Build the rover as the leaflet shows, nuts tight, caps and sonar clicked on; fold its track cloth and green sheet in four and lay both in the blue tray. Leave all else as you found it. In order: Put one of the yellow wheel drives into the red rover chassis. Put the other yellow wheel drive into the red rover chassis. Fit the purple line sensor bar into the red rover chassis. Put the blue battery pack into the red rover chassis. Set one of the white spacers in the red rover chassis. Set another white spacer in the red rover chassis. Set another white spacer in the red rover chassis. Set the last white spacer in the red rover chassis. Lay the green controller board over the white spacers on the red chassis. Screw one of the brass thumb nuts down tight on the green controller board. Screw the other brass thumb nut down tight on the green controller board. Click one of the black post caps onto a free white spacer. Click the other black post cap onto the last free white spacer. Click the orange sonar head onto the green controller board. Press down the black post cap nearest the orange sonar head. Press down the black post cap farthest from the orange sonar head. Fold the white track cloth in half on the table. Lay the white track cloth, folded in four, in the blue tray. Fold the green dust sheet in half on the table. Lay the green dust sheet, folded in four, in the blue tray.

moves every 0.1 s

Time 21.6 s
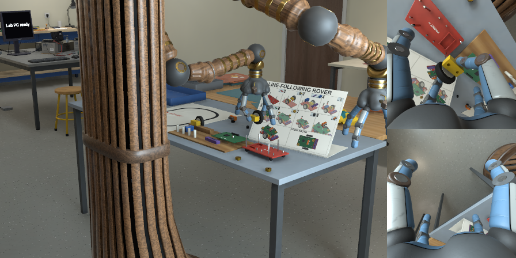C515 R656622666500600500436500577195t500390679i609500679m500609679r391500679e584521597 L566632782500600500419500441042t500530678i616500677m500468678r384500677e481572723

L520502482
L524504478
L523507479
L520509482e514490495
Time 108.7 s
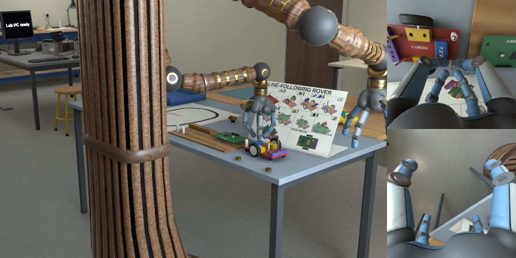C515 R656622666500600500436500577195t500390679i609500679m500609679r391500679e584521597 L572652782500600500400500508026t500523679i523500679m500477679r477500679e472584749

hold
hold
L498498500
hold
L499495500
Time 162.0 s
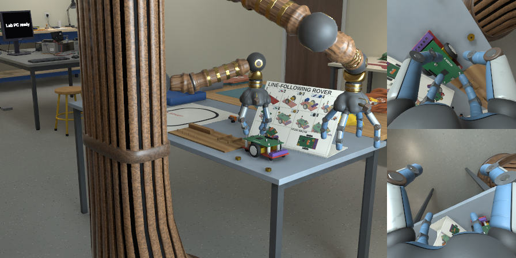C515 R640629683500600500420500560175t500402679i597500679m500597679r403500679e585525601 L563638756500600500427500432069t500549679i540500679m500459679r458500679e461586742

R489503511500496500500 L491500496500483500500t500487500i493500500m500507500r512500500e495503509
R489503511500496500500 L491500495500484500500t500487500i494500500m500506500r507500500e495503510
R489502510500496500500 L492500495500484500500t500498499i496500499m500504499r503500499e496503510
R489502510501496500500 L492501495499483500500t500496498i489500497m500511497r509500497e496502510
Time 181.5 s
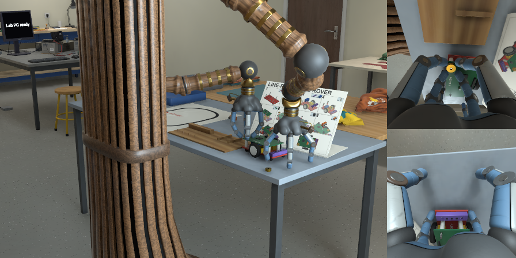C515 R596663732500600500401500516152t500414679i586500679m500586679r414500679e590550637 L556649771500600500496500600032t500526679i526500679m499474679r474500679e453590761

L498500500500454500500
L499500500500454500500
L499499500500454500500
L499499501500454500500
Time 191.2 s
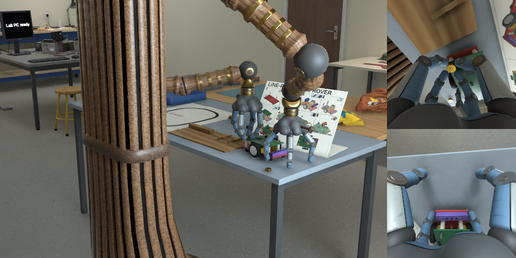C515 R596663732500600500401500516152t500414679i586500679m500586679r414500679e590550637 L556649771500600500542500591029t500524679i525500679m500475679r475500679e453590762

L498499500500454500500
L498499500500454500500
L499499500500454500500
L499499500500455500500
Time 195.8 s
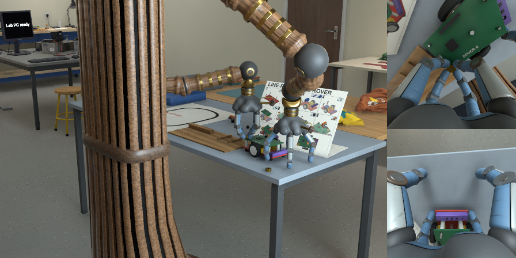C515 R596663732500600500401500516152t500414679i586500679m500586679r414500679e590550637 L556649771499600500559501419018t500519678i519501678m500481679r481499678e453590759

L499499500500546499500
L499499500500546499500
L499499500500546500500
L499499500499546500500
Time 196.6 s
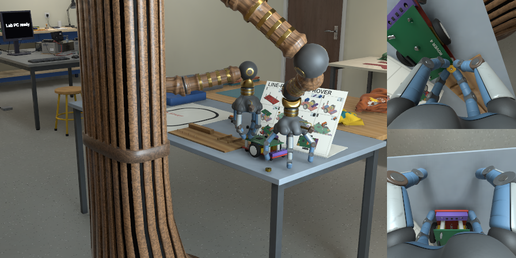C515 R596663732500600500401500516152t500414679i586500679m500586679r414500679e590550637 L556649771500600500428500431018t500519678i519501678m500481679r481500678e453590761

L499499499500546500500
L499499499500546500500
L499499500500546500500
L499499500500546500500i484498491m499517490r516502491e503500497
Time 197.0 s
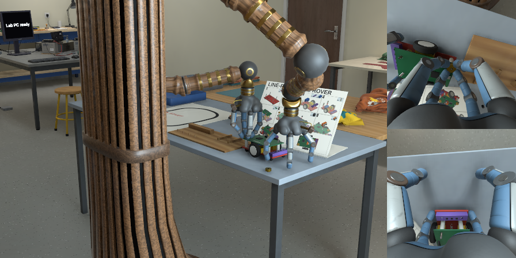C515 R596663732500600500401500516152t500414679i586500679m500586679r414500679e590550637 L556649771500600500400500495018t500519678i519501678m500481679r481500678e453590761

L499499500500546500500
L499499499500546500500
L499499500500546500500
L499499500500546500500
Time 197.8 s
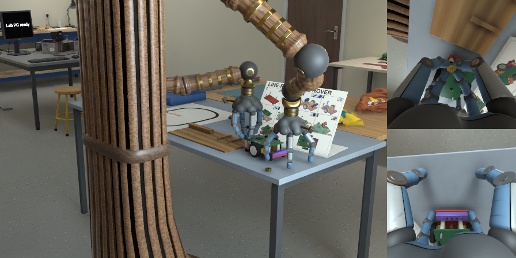C515 R596663732500600500401500516152t500414679i586500679m500586679r414500679e590550637 L556649771500600500481500598018t500519678i519500678m500481678r481500678e453590762

L499499500500546500500
L499499500500546500500
L499499500500546500500
L499499500500546500500
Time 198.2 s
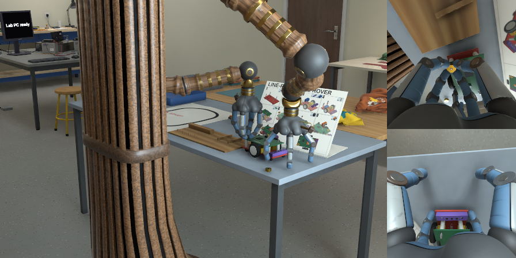C515 R596663732500600500401500516152t500414679i586500679m500586679r414500679e590550637 L556649771500600500551500586018t500519678i519500678m500481678r481500678e453590762

L499499500500546500500
L499499500500545500500
L499499500500533500500
L499499500499515500500
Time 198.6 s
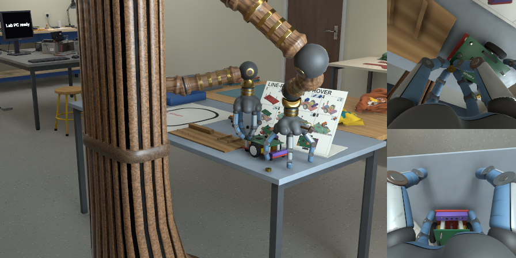C515 R596663732500600500401500516152t500414679i586500679m500586679r414500679e590550637 L556649771499600501592500540018t500519678i519500678m500481678r481500678e453590763

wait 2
Lt500492496i488499494m500512494r511500494
Lt500498499i497500499m500504499r503500499
Lt500501500i501500500m500499500r499500500
L498499500t500502500i501500500r499501500
Li501500499m500499499r498501499
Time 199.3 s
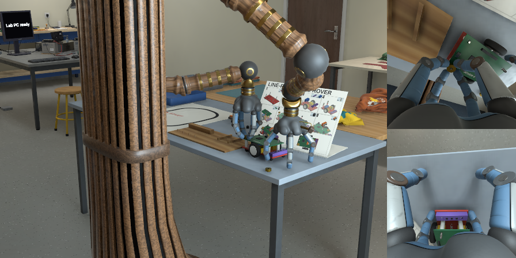C515 R596663732500600500401500516152t500414679i586500679m500586679r414500679e590550637 L556649771499600500593501537023t500521679i522501679m500479679r479500679e453590763

Lt500502499i502500499m500498499r498500499
Lt500502500m500497500r498500500
Lt500502500i502500500
Lr498500500
Lt500501500r498500500
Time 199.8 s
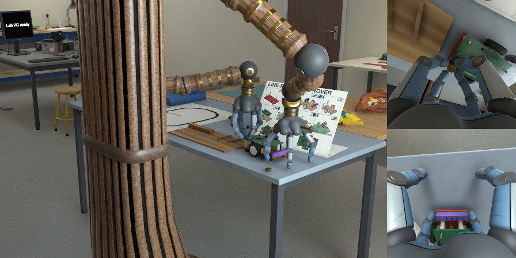C515 R596663732500600500401500516152t500414679i586500679m500586679r414500679e590550637 L556649771499600500593501537028t500524678i524501678m500476679r476500678e453590763

hold
hold
L499499500500480499500i501499500
L499499500501460499500e502499495
L499499500500454500500m500499500
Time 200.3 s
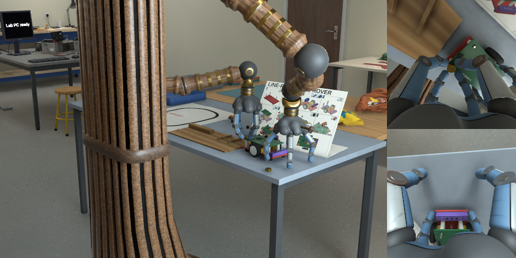C515 R596663732500600500401500516152t500414679i586500679m500586679r414500679e590550637 L556649771500600500579500562028t500524678i524500678m500476679r476500678e453590762

L499500499500452500500
L498500501500453500500
L498499500500454500500
L499499500500454500500
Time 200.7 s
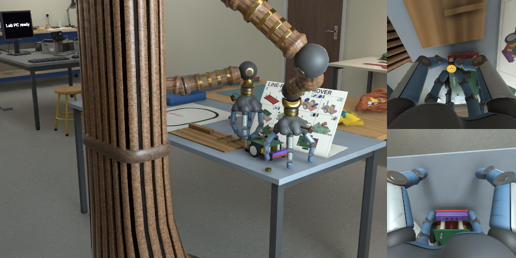C515 R596663732500600500401500516152t500414679i586500679m500586679r414500679e590550637 L556649771500600500517500599029t500524678i525500678m500475679r475500678e452590762

L499499500500454500500
L499499500500454500500
L499499500500454500500
L499500501500454500500
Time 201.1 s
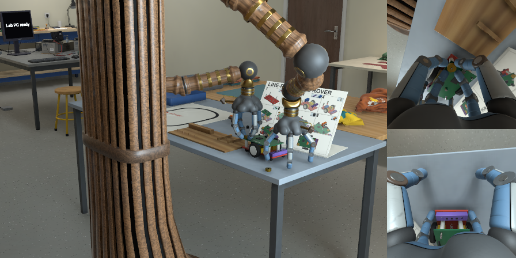C515 R596663732500600500401500516152t500414679i586500679m500586679r414500679e590550637 L556649771500600500448500585029t500524678i525500678m500475679r475500678e453590761

L498500501500454500500
L498499500500454500500
L499499500500455500500
L499499500500455500500
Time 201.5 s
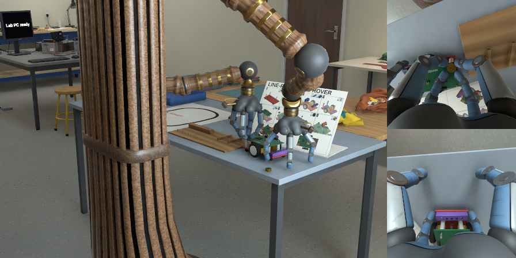C515 R596663732500600500401500516152t500414679i586500679m500586679r414500679e590550637 L556649771500600500405500531029t500524678i525500678m500475679r475500678e453590761

L499500500500454500500
L499500500500454499500e502500495
L498499500500454499500
L498499499500454500500
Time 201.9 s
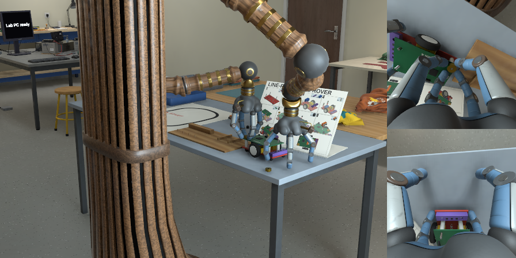C515 R596663732500600500401500516152t500414679i586500679m500586679r414500679e590550637 L556649771500600500408500461029t500524678i525500678m500475679r475500678e453590760

L498499501500454500500
L499499500500454500500
L499500500500454500500
L499500500500454499500
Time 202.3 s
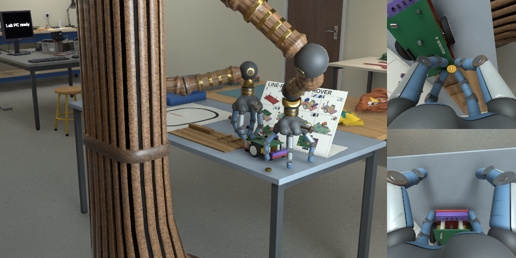C515 R596663732500600500401500516152t500414679i586500679m500586679r414500679e590550637 L556649771499600500457500410029t500524678i525500678m500475679r475500678e453590760

L498499500500455499500
L498499500500455500500
L499499500500454500500
L499499500500454499500
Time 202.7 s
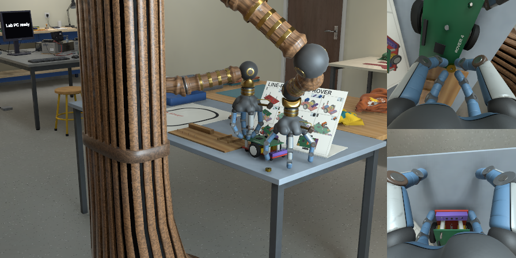C515 R596663732500600500401500516152t500414679i586500679m500586679r414500679e590550637 L556649771499600500526500403029t500524678i525500678m500475679r475500678e453590759

L499499500500454499500
L498500500500454500500
L498500500500454500500e503499494
L499499500500454500500
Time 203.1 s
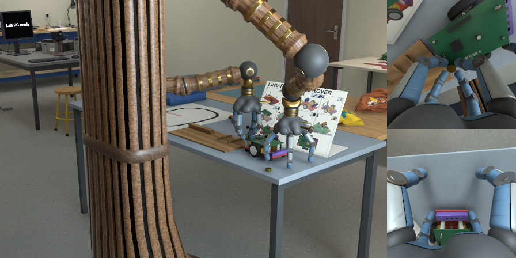C515 R596663732500600500401500516152t500414679i586500679m500586679r414500679e590550637 L556649771500600500583500445029t500524678i525500678m500475679r475500678e453590759

L499499499500456500500
L499499501500470500500
hold
hold
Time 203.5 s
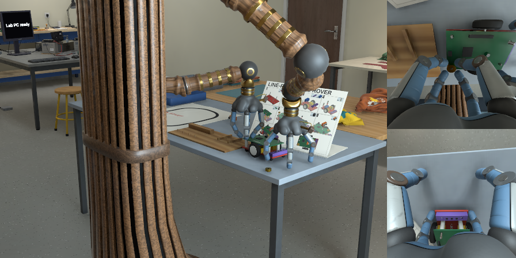C515 R596663732500600500401500516152t500414679i586500679m500586679r414500679e590550637 L556649771500600500599500486029t500524678i525500678m500475679r475500678e453590758

Lt500499500i499500500m500502500r501500500
Lt500496500i496500500m500505500r504500500
hold
Lt500496501i496500501m500505500r504500501
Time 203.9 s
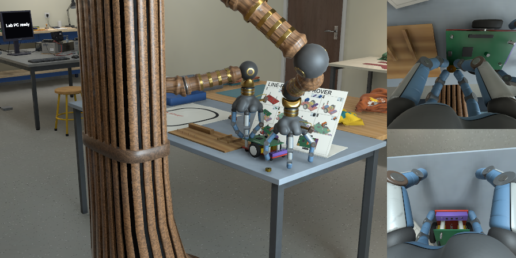C515 R596663732500600500401500516152t500414679i586500679m500586679r414500679e590550637 L556649771500600500599500485022t500520678i522500679m500479679r479500679e453590758

Lt500496500i496500500m500505499r504500500
Lt500498500i495500500m500500499r505500500
Lt500497498i495500497m500506497r505500497
L498500500t500492495i489500493m500513493r511500493
Lt500488493i483500489m500520489r517500489
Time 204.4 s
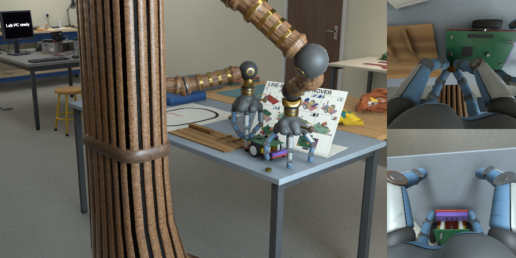C515 R596663732500600500401500516152t500414679i586500679m500586679r414500679e590550637 L556649771500600500599500485018t500519679i519500679m500480679r481500679e453590758

L499499500500515500500m500518490
L499499500500535500500i484500491
L498499500500545499500r516499491
L498499500500546499500
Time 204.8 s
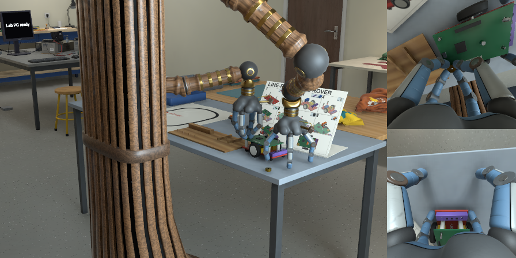C515 R596663732500600500401500516152t500414679i586500679m500586679r414500679e590550637 L556649771500600500583500444017t500518678i519499678m500481678r481501678e453590759

L499499500500546500500
L499499500500546500500
L499499500500546500500
L499499500500546500500
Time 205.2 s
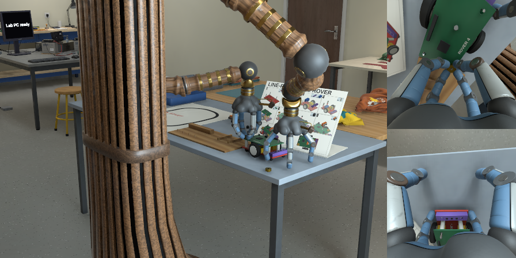C515 R596663732500600500401500516152t500414679i586500679m500586679r414500679e590550637 L556650771500600500526500404017t500518678i518499678m500481678r481501678e453590760

L499499500500546500500
L499499500500546500500
L499499500500546500500
L499499500500546500500
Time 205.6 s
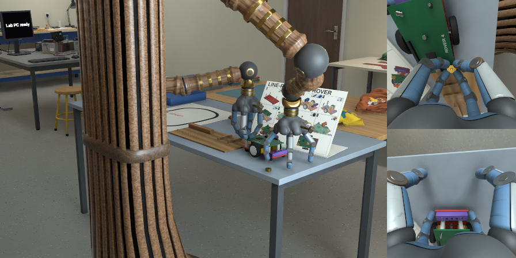C515 R596663732500600500401500516152t500414679i586500679m500586679r414500679e590550637 L556650771500600501457500410017t500518678i518499678m500481678r481501678e453590760

L499499500499546500500i485501492
L499499500499546500500
L499499500500546500500e502499497
L499499500500546500500
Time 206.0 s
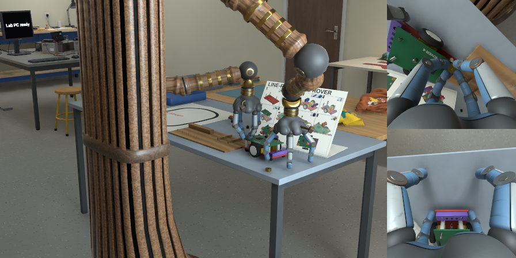C515 R596663732500600500401500516152t500414679i586500679m500586679r414500679e590550637 L556650771500600500408500460017t500518678i518499678m499481678r481501678e453590761

L499499500500546500500i485502492m502517491r516497491
L499499500500546500500
L498499500500546500500i486504493m505517491r517495491
L498499500500546500500
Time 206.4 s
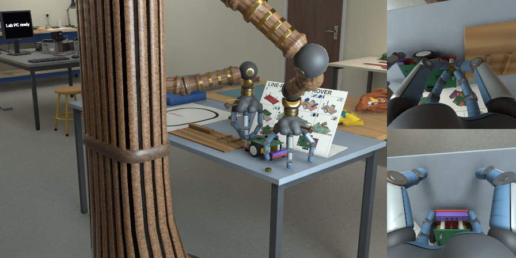C515 R596663732500600500401500516152t500414679i586500679m500586679r414500679e590550637 L556650771500600500405500530017t500518678i518498678m497481678r481502678e453590761

L499499500500547500500
L499499500500547500500i487506492m507517490r517493490
L499499500500547500500
L499499499500547500500i487508492m509517490r517491490
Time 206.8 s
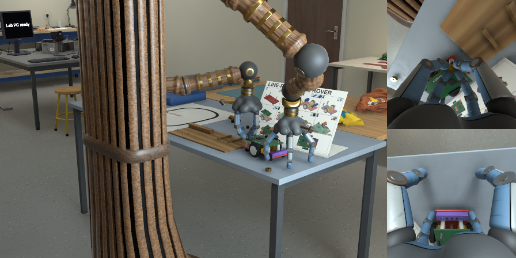C515 R596663732500600500401500516152t500414679i586500679m500586679r414500679e590550637 L556650771500600500447499585018t500519678i517496678m495481678r480504678e453590762

L499499499500547500500t499488493i488510493m511517490r517490490
L498499499500547500500t499488493i486513492m513517491r515487492
Rm499499500 L497499500500547500500t499488493i484516491m513515491r514488492
L498499500499547500500
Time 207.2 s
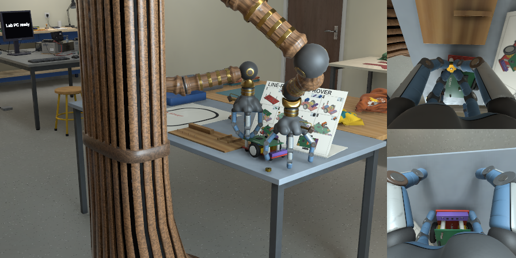C515 R596663732500600500401500516153t500414679i586500679m500587679r414500679e590550637 L556649771500600500516500599018t500519679i519498678m498482678r482502678e453590762

L498500500500547500500t499487493i484510491m510516491
L498500500500547500500
Rm499497500 L498500500500547500500t499486492i483512490m512514492r512495493e501500497
L499500500500547500500t499486492i483512490m507513493r511499494
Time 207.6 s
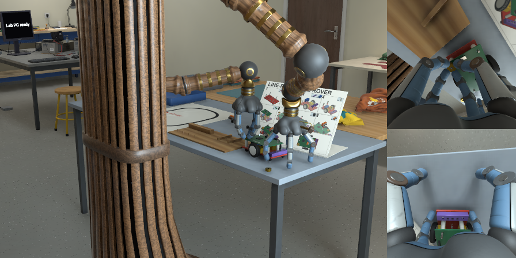C515 R596663732500600500401500516154t500414679i586500679m500587679r414500679e590550637 L556649771500600500577500564017t500520679i520501679m502483678r483497677e453590762

L499500500500535500500t499486492i483506490r513499493
Rm499497500 L499500500500516499500t499485492i484507491r512502494
Rm498497500
Lt499485492m498511494r514504493
